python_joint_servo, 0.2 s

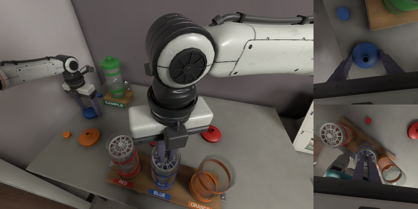R joints 101 15 -82 119 104 -94 90, 292 -10 195, 0 0 -100, 26 -97 0, 12. L joints 90 40 -110 58 101 -73 2, 581 360 14, 0 0 -100, -26 -97 0, 82. Torso joints 393. Base. Head 3 45. Camera 151 4 514, 70 4 -71, 5 -100 0
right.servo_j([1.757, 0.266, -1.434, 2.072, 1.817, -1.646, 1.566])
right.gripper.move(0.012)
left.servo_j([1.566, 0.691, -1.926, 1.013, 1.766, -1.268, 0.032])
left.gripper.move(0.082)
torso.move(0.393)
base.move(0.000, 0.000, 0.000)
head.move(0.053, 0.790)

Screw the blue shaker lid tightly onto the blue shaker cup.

right.servo_j([1.757, 0.266, -1.433, 2.074, 1.817, -1.646, 1.567])
right.gripper.move(0.025)
left.servo_j([1.585, 0.702, -1.923, 1.036, 1.763, -1.284, 0.053])
left.gripper.move(0.070)
